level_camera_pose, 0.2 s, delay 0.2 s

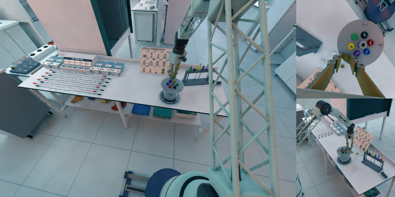R 237 661 816, 0 100 0, -84 0 -54, 36. Base. Camera 865, 0 78 63, 100 0 0
R559665454500600500416500446036 B500500500

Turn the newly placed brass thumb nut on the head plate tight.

R559664454500600500467500406038
